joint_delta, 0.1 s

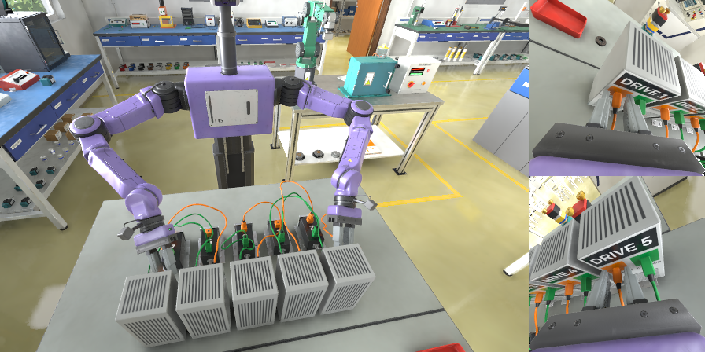R joints 80 57 85 97 -122 -40 -97, 670 -234 160, 75 22 -62, 0 -94 -34, 27. L joints 77 60 90 95 -115 -37 -110, 675 272 160, 75 -23 -62, 0 -94 34, 27. Torso joints 801. Base. Camera 1016 -43 787, -73 15 -66, 18 98 2

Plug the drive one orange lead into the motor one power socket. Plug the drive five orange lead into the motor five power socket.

R504512501516503494503500 L503512501516502494504500 B500500500
